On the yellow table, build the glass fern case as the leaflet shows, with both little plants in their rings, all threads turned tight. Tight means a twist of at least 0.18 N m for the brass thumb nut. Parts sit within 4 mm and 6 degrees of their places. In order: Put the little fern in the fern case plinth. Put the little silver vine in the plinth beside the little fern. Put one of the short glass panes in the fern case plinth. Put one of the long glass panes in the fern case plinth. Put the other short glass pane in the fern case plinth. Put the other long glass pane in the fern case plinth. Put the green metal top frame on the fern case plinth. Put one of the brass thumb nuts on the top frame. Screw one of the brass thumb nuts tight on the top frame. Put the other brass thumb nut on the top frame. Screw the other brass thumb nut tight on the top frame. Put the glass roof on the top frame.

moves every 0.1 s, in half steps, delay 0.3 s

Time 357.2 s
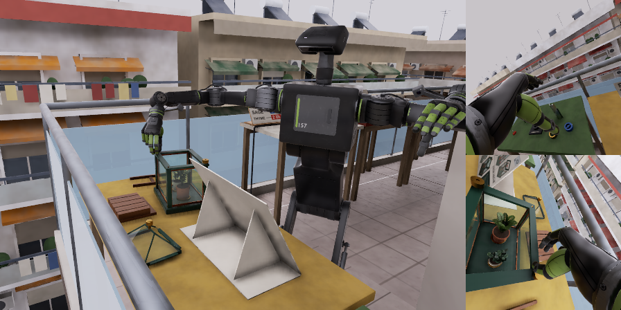C517 R421597587500600501494501400032t519526623i523573625m506573625r490540566l478539559e478547655 L604541428448579466549560564096t515512623i521394624m504394625r487393622l472396602e697542504

R499498464t502494501
R481498467t510499501
R468498484t512502501
R464498505
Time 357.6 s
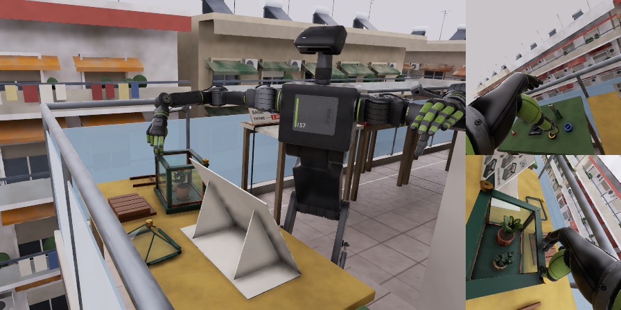C517 R425598586499600501495501400036t503522623i523573625m506573625r490540566l478539559e480547657 L603541428448579466549560564096t515512623i521394624m504394625r487393622l472396602e697542504

R472498522
R488496535
R505496538
R523500534t500494501
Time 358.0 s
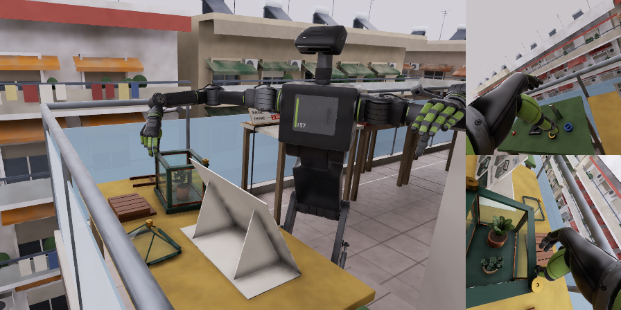C517 R419598581500600501495501400038t513520624i523573625m506573625r490540566l478539559e475546651 L603541428449579466549560564096t515512623i521394624m504394625r487393622l472396602e697542504

R531502533t501487502
R525504536t504482503
R511504535t504477504e515512513
Rt500478502e507512505
